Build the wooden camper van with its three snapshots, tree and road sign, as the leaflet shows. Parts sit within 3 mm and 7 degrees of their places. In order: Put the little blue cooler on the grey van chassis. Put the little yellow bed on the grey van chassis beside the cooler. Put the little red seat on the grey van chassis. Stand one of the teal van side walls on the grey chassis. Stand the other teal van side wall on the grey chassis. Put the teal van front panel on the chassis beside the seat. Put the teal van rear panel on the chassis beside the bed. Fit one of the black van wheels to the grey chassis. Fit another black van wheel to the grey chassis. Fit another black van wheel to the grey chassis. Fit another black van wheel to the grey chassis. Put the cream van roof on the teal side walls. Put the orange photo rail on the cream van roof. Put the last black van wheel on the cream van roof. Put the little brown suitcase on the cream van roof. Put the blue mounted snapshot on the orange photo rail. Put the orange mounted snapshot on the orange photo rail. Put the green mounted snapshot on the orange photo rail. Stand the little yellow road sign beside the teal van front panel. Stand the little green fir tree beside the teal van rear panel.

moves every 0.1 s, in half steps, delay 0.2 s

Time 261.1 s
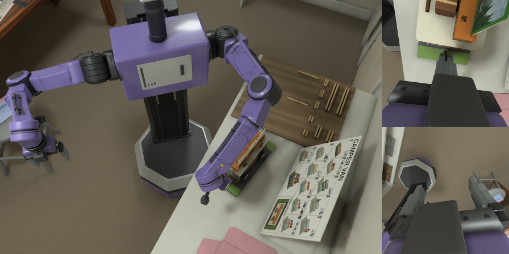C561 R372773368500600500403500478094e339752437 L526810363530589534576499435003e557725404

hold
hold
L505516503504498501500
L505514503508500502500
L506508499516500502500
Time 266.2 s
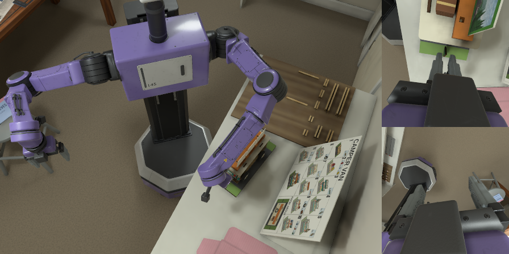C561 R372773368500600500403500477094e339752437 L523802361523593528576500435015e560721406

L473396469484500515500
L476404472484500515500e510466519
L481426477487500511500
L487448485489500510500
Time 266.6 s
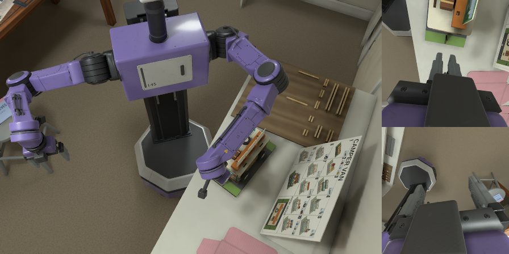C561 R372773368500600500403500477094e339752437 L520788356518596521576500435015e560715409

L492470490
hold
hold
hold
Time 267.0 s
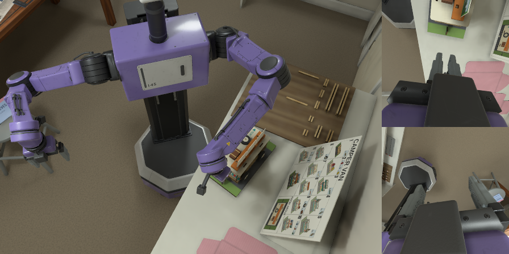C561 R372773368500600500403500477094e339752436 L517780354513598515576500435015e561711411

hold
L500500500500500500540
L501500502500500500540
L500500502500500500540
L500500500500500500540
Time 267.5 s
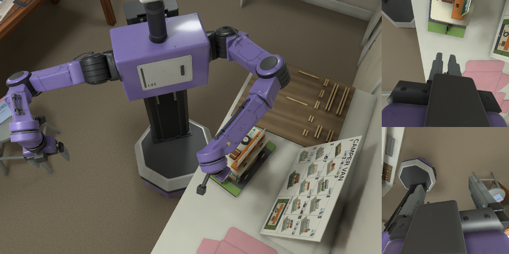C561 R372773368500600500403500477094e339752436 L517779353512598515576500435045e561711411

L500500500500500500539
hold
hold
hold
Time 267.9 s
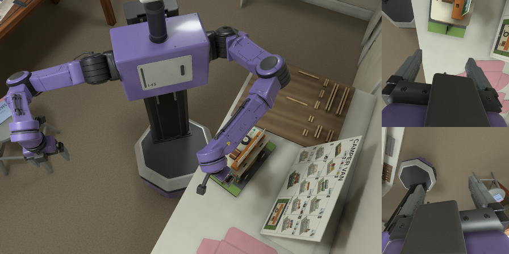C561 R372773368500600500403500477094e339752436 L517779354512598515576500435094e561711411

hold
hold
hold
hold
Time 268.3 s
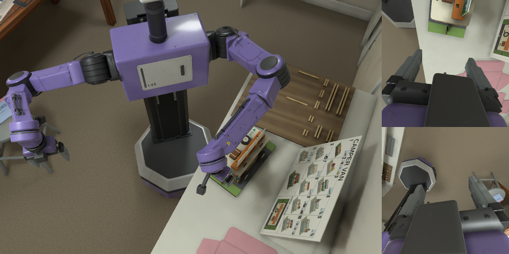C561 R372773368500600500403500477094e339752436 L517779354512598515576500435094e561711411

hold
hold
hold
hold
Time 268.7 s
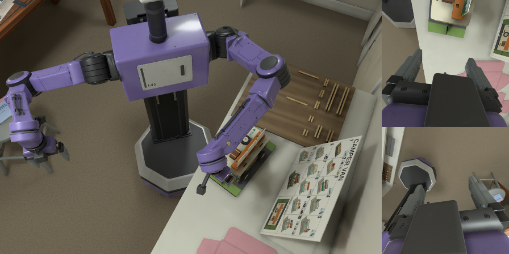C561 R372773368500600500403500477094e339752436 L517779354512598515576500435094e561711411

done
